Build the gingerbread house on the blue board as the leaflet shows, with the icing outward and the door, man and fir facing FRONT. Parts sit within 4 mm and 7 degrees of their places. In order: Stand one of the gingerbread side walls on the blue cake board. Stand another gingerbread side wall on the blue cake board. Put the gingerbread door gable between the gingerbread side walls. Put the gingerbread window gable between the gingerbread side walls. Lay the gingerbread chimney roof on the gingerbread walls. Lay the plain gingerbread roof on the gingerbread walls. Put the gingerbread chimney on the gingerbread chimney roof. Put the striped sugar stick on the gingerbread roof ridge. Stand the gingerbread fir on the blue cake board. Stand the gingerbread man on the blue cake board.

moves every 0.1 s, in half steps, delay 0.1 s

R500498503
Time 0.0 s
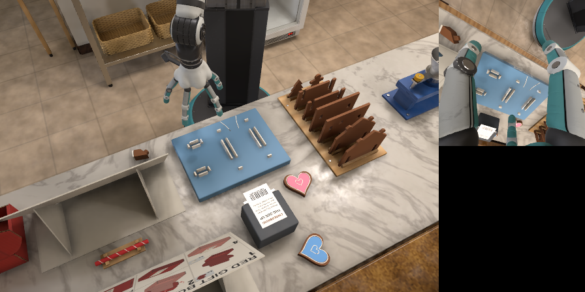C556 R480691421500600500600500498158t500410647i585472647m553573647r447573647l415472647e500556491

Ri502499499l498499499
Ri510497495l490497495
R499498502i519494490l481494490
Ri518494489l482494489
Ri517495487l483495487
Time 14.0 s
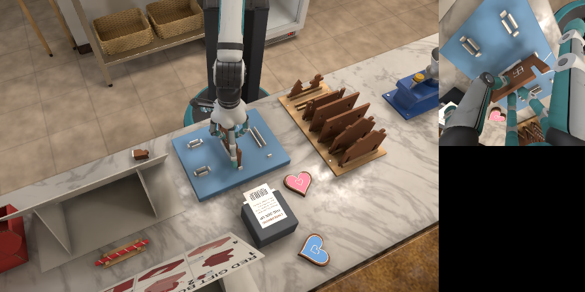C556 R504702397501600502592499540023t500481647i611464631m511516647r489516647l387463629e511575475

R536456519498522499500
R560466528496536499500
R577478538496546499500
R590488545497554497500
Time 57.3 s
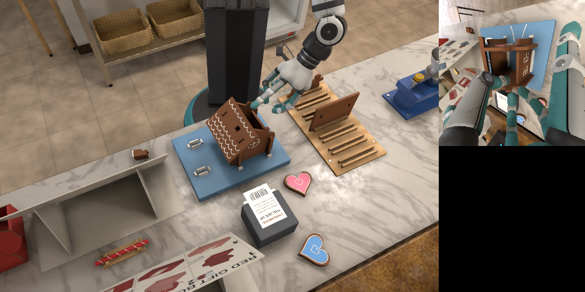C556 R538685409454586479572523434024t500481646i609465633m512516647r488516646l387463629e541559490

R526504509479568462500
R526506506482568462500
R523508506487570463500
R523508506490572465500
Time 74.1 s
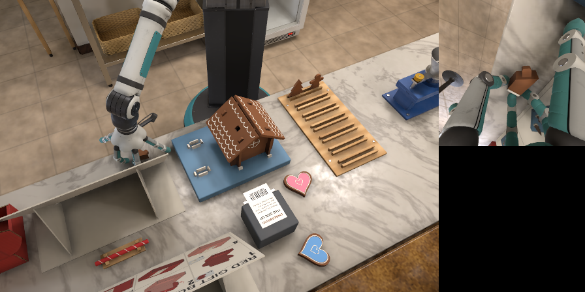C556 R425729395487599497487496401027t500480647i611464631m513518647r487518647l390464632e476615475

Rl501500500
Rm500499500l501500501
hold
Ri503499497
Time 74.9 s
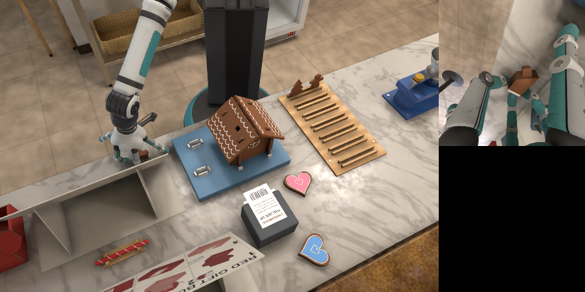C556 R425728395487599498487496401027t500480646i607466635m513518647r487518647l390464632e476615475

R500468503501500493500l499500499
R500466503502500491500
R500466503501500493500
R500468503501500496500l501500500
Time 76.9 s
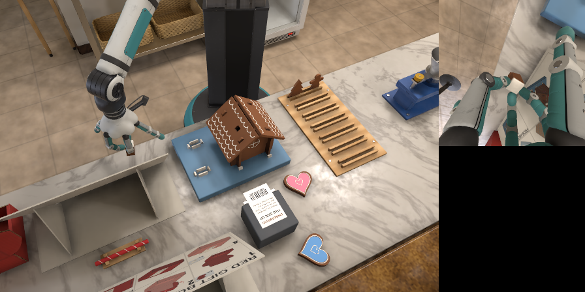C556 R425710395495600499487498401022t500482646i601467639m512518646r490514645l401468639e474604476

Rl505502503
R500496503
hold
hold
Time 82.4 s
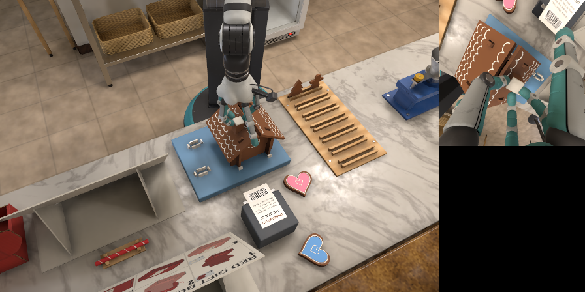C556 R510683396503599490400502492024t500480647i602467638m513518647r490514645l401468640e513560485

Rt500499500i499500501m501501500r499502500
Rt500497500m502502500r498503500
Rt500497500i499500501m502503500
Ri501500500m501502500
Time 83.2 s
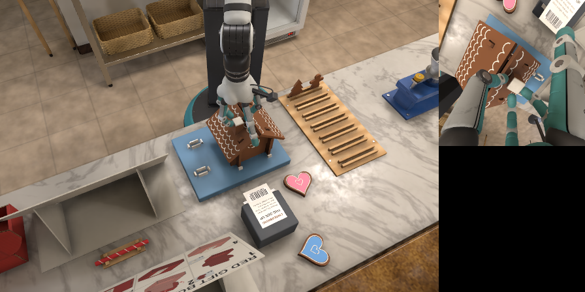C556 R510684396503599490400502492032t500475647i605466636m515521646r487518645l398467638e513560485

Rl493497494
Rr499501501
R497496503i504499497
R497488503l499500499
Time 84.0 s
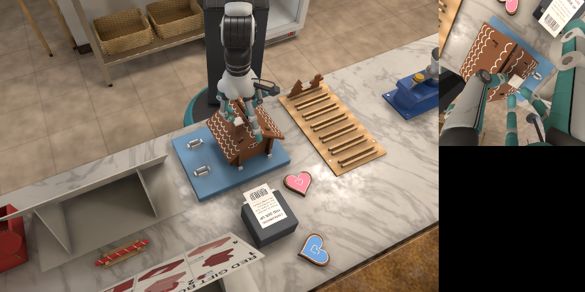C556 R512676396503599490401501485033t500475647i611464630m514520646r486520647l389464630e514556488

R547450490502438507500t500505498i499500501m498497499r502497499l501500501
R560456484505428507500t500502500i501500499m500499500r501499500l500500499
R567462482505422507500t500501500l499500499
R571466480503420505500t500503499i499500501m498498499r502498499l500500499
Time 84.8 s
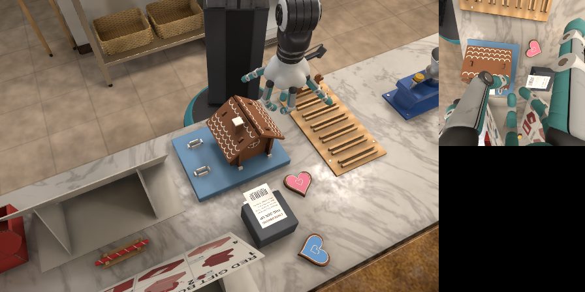C556 R539661389500600497467497406027t500480646i611464631m513518646r487517646l389464630e526559486

R566482477504422501500i503499497m500499501r500500501
R557484482504428501500t500498501i502499497
R546486486503438500500
R530490491503456500500i503499497
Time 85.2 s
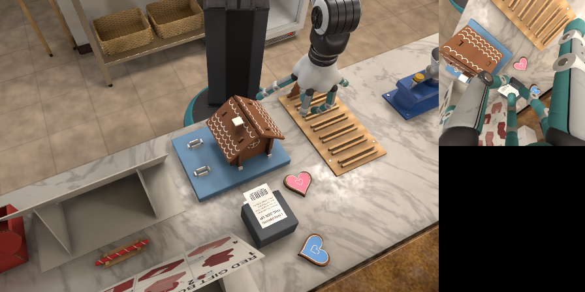C556 R554657384500600501529501404026t500479646i610464632m513517647r488517647l387464629e533568480

R517494496502474501500i504499496
R506496499500488500500i504499496
Ri503499497
R497498503i502499498
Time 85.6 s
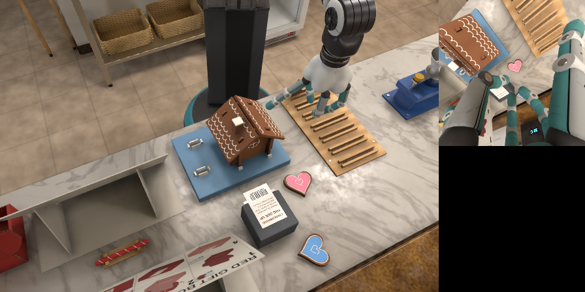C556 R557656383499600502541502409026t500479647i611464631m512517647r488517647l387464629e535570479

hold
Ri503499497
Ri502499498 B502497500
B506491500
B510484500
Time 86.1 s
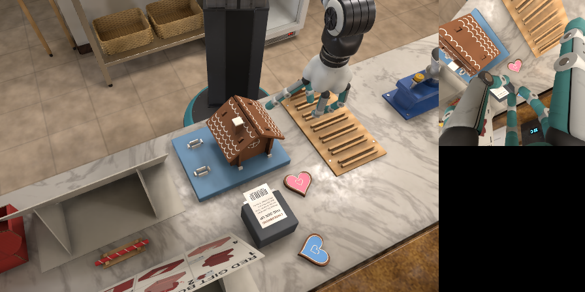C556 R557656383499600502541502409026t500479647i612463630m512517647r488517647l387464629e534570479

B514478500
B518472500
B521466500
B525461500
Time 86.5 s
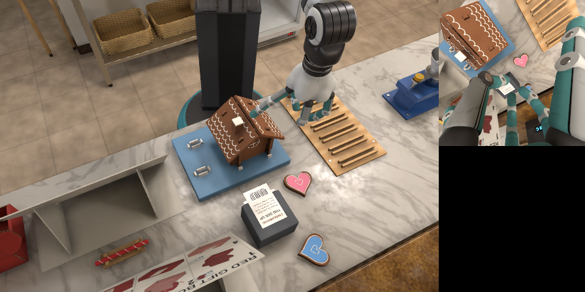C556 R543656375499600502541502409026t500479647i613463629m512517647r488517647l387464629e521570471

B528457500
B530453500
B532449501
B534446501
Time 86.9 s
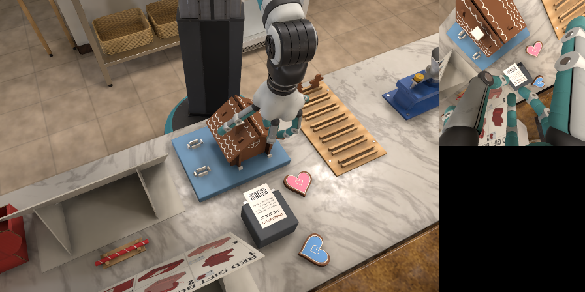C556 R522656362499600502541502409026t500479647i613463629m512517647r488517647l387464629e500570458

B536443500
B537442500
B538441500
B538441500
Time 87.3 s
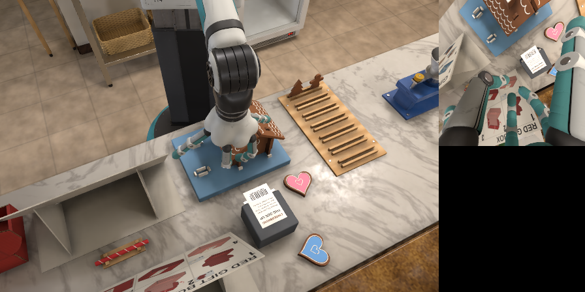C556 R500656348499600502541502409026t500479647i613463629m512517647r488517647l387464629e481570446

B537442500
B536443500
B535445500
B533448501
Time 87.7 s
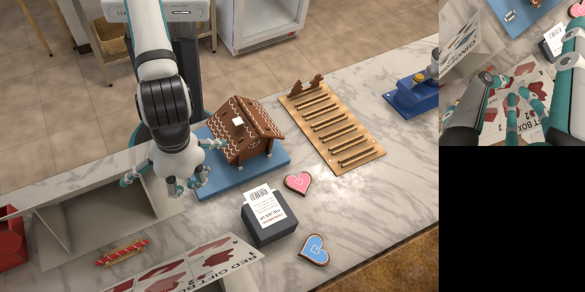C556 R471656330499600502541502409026t500479647i613463629m512517647r488517647l387464629e449570426

B531451500
B529454500
B526459500
B523464500
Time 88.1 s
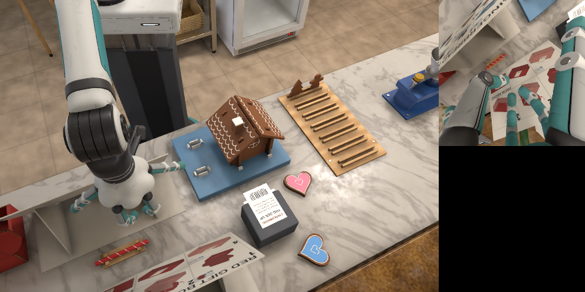C556 R450656317499600502541502409026t500479647i613463629m512517647r488517647l387464629e428570413

B519470500
B516476501
B512482500
B508488500
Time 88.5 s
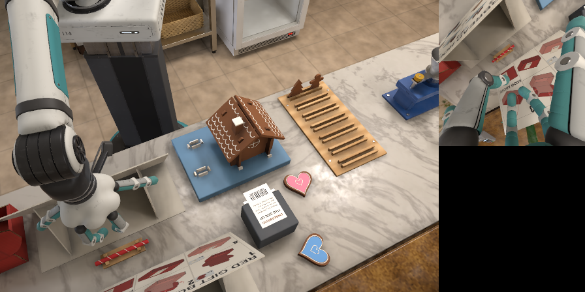C556 R439656310499600502541502409026t500479647i613463629m512517647r488517647l387464629e417570406

B503494500
hold
hold
hold
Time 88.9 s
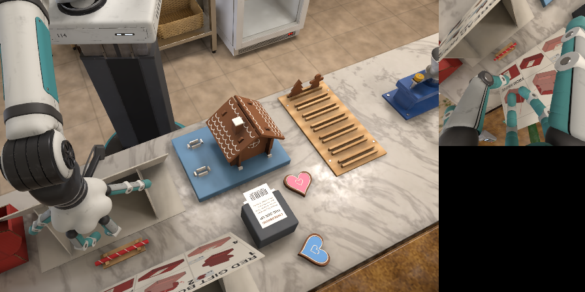C556 R438656310499600502541502409026t500479647i613463629m512517647r488517647l387464629e415570406

hold
hold
hold
hold
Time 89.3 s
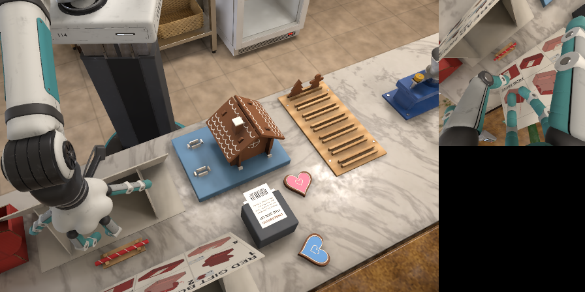C556 R438656309499600502541502409026t500479647i613463629m512517647r488517647l387464629e415570405

R497512503
R497530500502500501500
R497556497
R497578495504500501500
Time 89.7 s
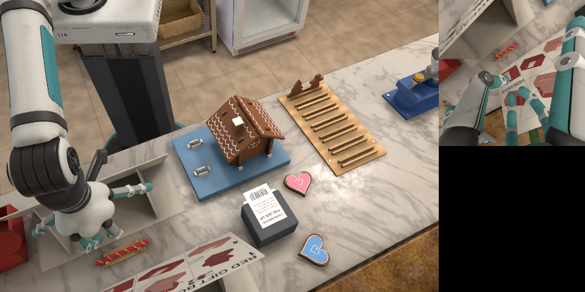C556 R438663309498600503541503409026t500479647i613463629m512517647r488517647l387464629e416574403

R497592495504500501500
R495596493504500501500
R495596496
R494594501502502501500
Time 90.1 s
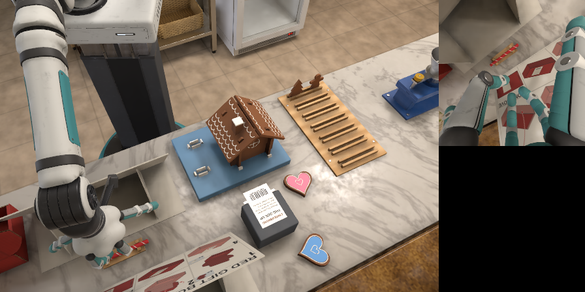C556 R437685307497600507541507409026t500479647i613463629m512517647r488517647l387464629e417588397

R493588505502502501500
R491580511503500500500
R489570520503498500500
R487562525502500501500
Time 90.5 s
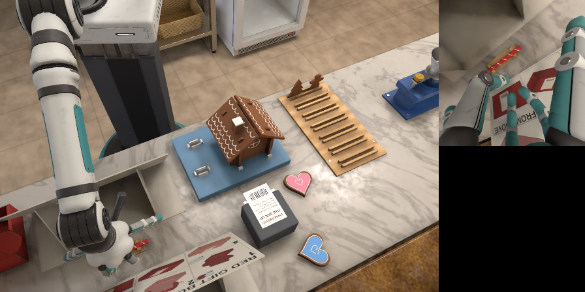C556 R436702308497600509541509409026t500479647i613463629m512517647r488517647l387464629e417597395

R486558530502500501500
R486556530
R487550525502500501500
R489540522
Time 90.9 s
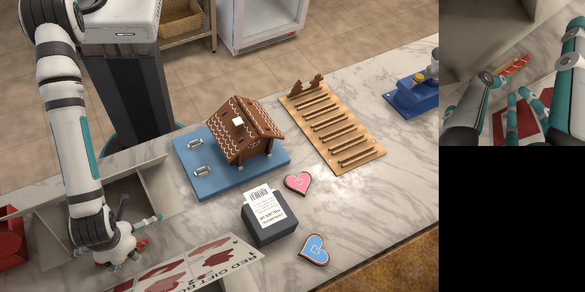C556 R433715314496599510541511409026t500479647i613463629m512517647r488517647l387464629e417600394

R493528515501500498500
R494514511
R496506507500500500500
hold
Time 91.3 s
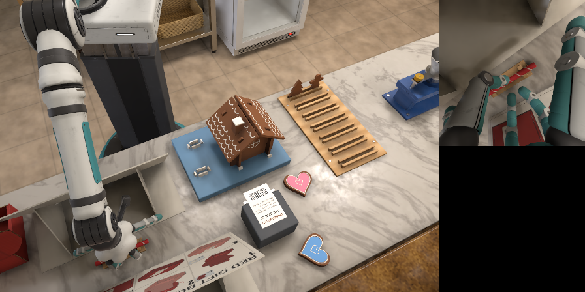C556 R432721317496599511541512409026t500479647i613463629m512517647r488517647l387464629e416602393

hold
hold
R497504503
R497512503
R496522505
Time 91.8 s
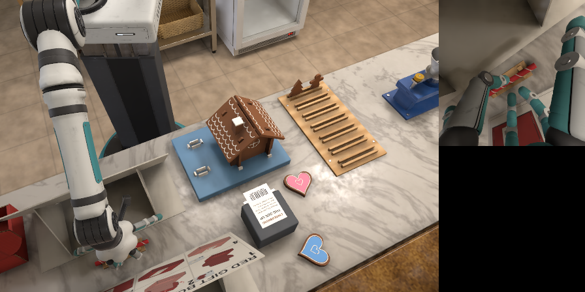C556 R432722317496599511541512409026t500479647i613463629m512517647r488517647l387464629e416603393

R496528505t500502500m499498500r502498500
R497524503t500505500m497496500r504495500
R499516504t500505500m496495500
Rt500505500m496496500r503496500
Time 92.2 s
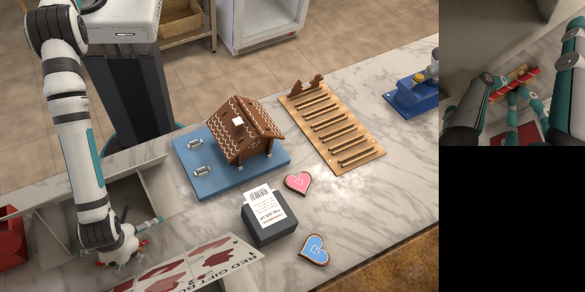C556 R432727317496599511541512409019t500482647i613463629m511514647r490513647l387464629e416607393

Rt500505500m497496500r503496500
Rt500501500m497496500r503496500
Rt500499499m497496500r503497500
Rt500499499m497496500r500501500
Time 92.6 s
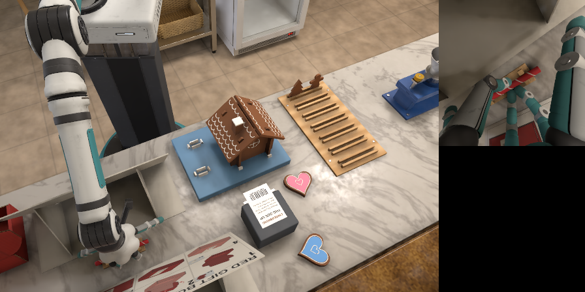C556 R432728317496599511541512409010t500485647i613463629m507509647r493509647l387464629e417607393

Rt500505498m499499499r501499499l501500501
Rt500509496i498501502m498499497r503497497l503501503
Ri496502504l505501504
Rt500507497i495502505m498497498l506502505
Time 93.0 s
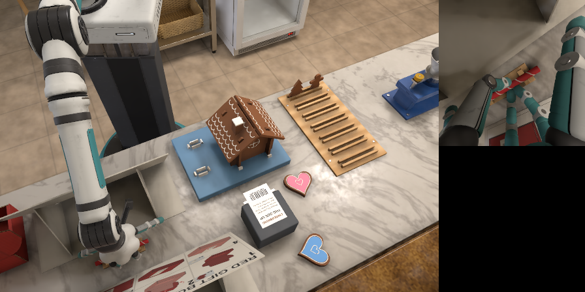C556 R432728317496599511541512409008t500486646i612463630m507508646r493508646l389464631e416607393

R496498505t500506498i495502504l506502505
R497492503l505502504
R500480500i497501502m497496498r503495498l505502504
R503466497i495501503l505501504
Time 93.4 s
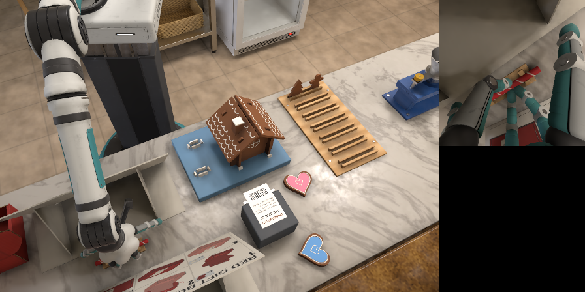C556 R432727318496599511541512409008t500487647i606466635m507509646r493509646l395466636e416607393

R505458494t500505497i494502504
R508458491
R508468491l501500500
R504480498
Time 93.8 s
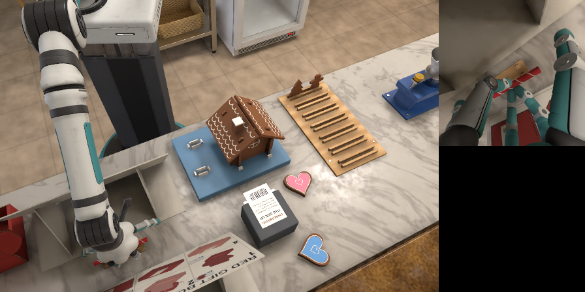C556 R433720316496599511541512409007t500487647i601467639m507508646r493508647l399467639e417603393

R500490500
hold
hold
hold
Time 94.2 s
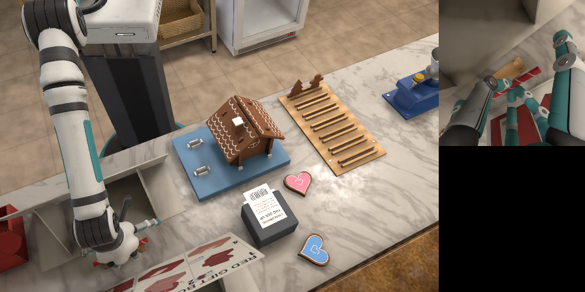C556 R434717315496599511541512409007t500487646i600468639m507508646r493508647l400467639e417602393

R513488506500498500500
R535476508500496500500
R565458512500494500500
R588444519500492500500
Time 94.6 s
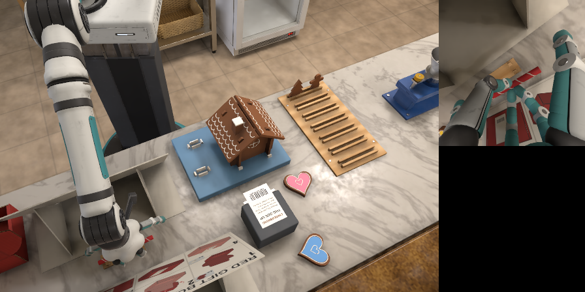C556 R440714316495599511543512410007t500487646i600468639m507508646r493508647l400467639e419601394

R600438520501490498500
R603436523501488498500t500504498m496497497r502495496l501501501
R601438529500488497500
R596438538500486497500
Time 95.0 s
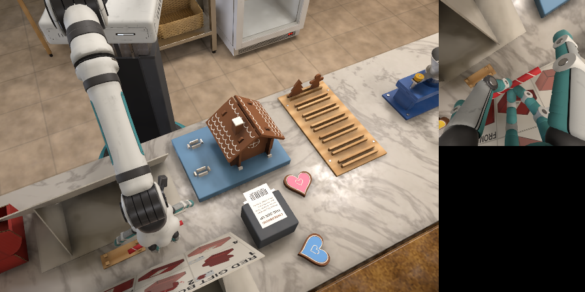C556 R465699321495599511551512415005t500488646i600468639m506507646r493507645l400468639e431594400

R589444553501482496500t500505497m498498498r504498498
R583448563501478496500t500503498i498500501m498498499l502500501
R577454576500474497500t500497502i513496490m500503502r501504502l487495489
R570458589500472497500t500500503m498500502r502501502l486495489
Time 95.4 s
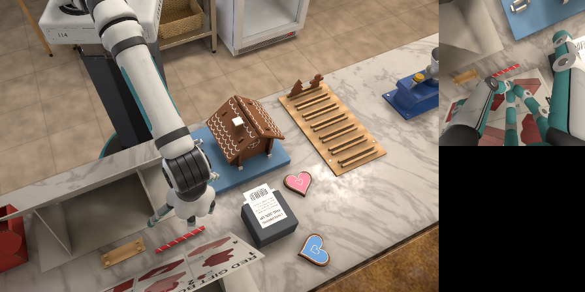C556 R482689333496599510562511423001t500492644i600468639m506506645r493505645l401468640e438586406

R565460598501470496500m497499501r503499501
R560462604499468494500t500504501m495496502r504497501
R560462607499468494500t500505500m495495502r505496502l499500499
R552466595500472497500t500504498i500499500m496496496r504497497l501500501
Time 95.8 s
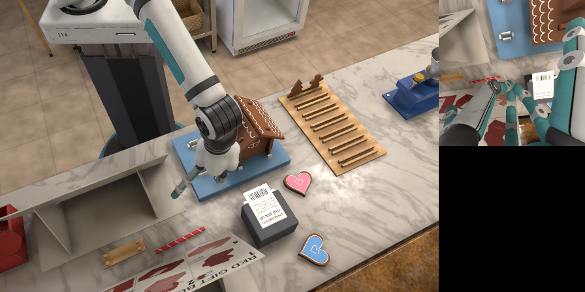C556 R498680357497600508581508442001t500493647i612464629m506506650r493506650l387463629e444567422

R528482551t500507496i496501504m492492495r508493495l504502504
Ri494502505m492493496r507494495l506502505
Rt500504498i493502506m494495498r506496498l506502505
R494498501501500498500l506502505
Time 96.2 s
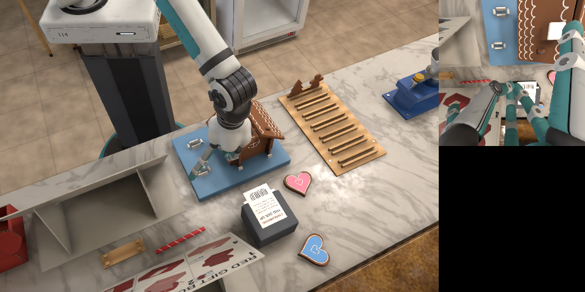C556 R502678364496600508585507447000t500494646i608465634m506505650r494505649l392465633e445564425

Rt500504498i496501503m494495497l506502504
Rr505496497l504501503
Rm494495497
hold
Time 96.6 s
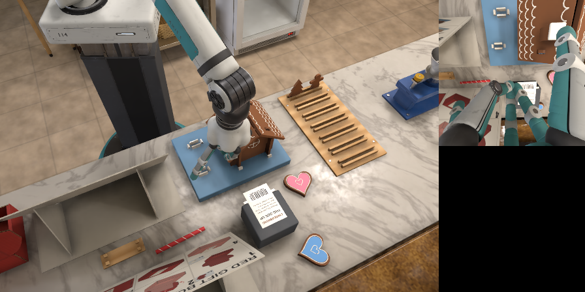C556 R502678364497600508585507447000t500493647i604466637m506504651r493505650l398467638e445564425

R493500496500502500500t500500499i502500499m498499498r503500498l498499498
R486506489498506499500t500492499i506498495m504508499r497507498l493498494
R475518474497512500500t500487499i508497493m507512497r493513499l490497492
R464530462497516500500t500488500i504499496m507513497r494512498
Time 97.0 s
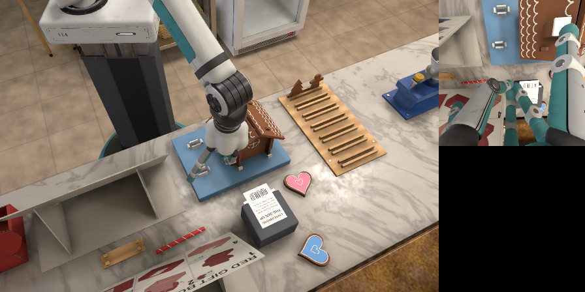C556 R499680360497600508582507443009t500486646i607465634m507507649r491509648l392465633e444565423

R457546452496520499500i506498494m506510498r496508499l495499496
R451558446494524501500i504499496
R448570444494526501500i506498494m501502500r500501500
R446578440496526499500i504499496m500501500
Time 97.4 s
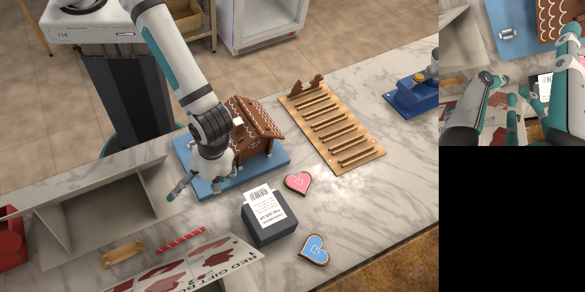C556 R491691350498600506573505431026t500479647i609465633m513516647r487517647l387464629e442571417

R446580440494526498500
R448578441493526499500i504499496
R451574446494524501500i504499496
R454568452496522499500
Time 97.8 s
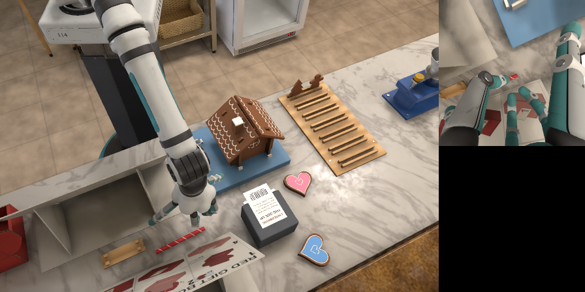C556 R480709336499600503557503418026t500479647i609465633m513517647r488517647l387464629e439584407

R462556461496518499500
R471544469496514499500
R481528479496510499500
R488514490
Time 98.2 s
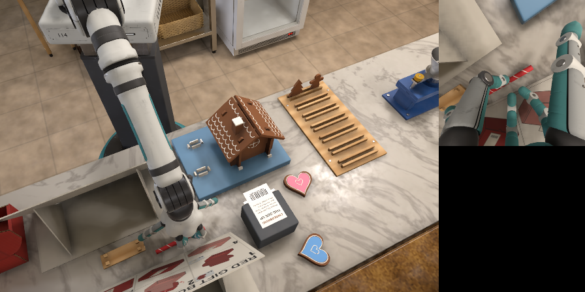C556 R472721327500600501546501411026t500479647i609465633m513517647r488517647l387464629e436597401

R494504498498502499500
hold
hold
R499504504
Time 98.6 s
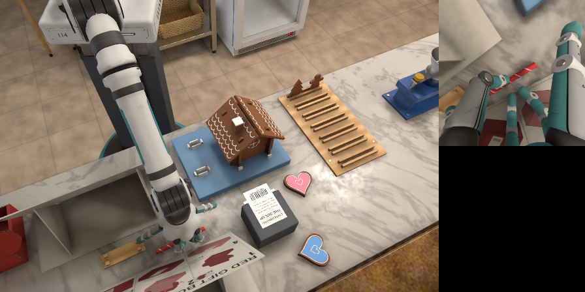C556 R472723326500600500545500411026t500479647i609465633m513517647r488517647l387464629e435599400

R499512504
R499522502
R499526502
R499522504
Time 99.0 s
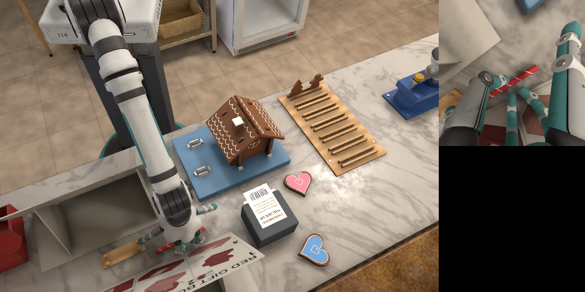C556 R472728326500600500545500411026t500479647i609465633m513517647r488517647l387464629e436603400

R499514504
R499506502
hold
Rr500501500
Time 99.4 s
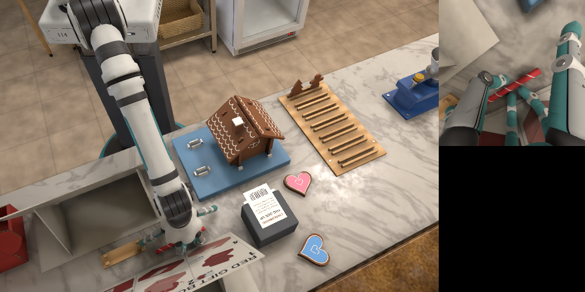C556 R472729326500600500545500411026t500479647i609465633m513517647r488516647l387464629e436605400

hold
Rt500502500m499499500r501499500
R497502503t500505500m497496500r503496500
hold
Rt500505500m497496500r503496500
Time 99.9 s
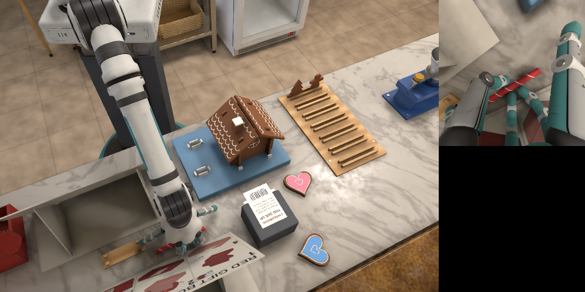C556 R472729326500600500545500411019t500482647i609465633m511514647r490514647l387464629e436605400

Rt500505500m497496500r503496500
R497502503t500505500m497496500r503496500
Rt500505500m497496500r503496500
Rt500500499r501499500
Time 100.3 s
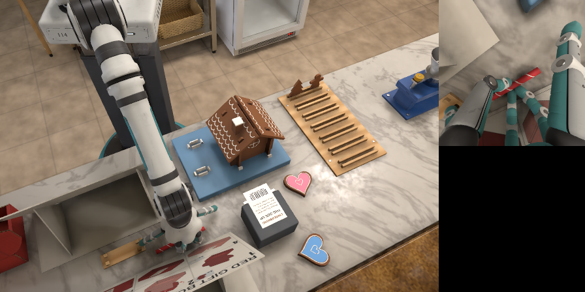C556 R472729326500600500545500411012t500486647i609465633m508511647r492511647l387464629e436605400

Rt500504498i503499497m498497498r502497498l501500501
Rt500508495i501499499m496495496r504495496l503501503
Rt500511494i497501502m495495495r505494495l507502506
Ri495501504r504494496l507502506
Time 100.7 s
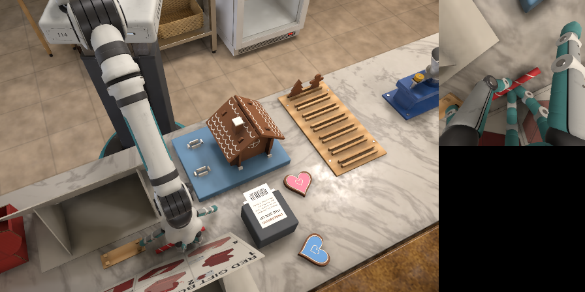C556 R472729326500600500545500411009t500487647i608465633m507510647r493510646l389464631e436605400

Rt500509495i495502504m496494496l506502505
Ri497501502l506502505
Ri498501501l506502505
hold
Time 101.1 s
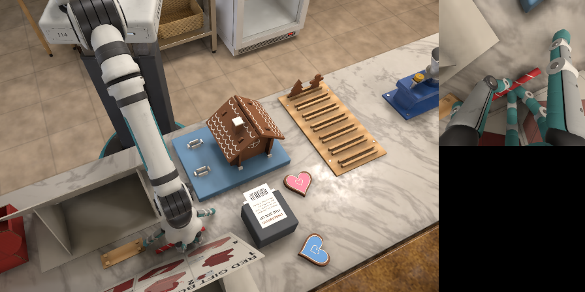C556 R472729326500600500545500411009t500487646i598468641m507510646r493510646l397467638e436605400

hold
R497494503
R497484503
R497470503
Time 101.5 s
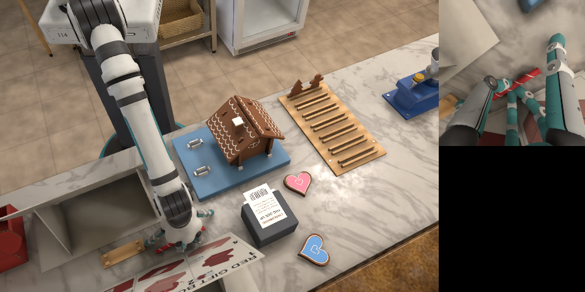C556 R472729326500600500545500411009t500487646i596469643m507510646r493510646l400468640e436604400

R496462505
R496468505
R497478503i504499497r503493496
R499488502
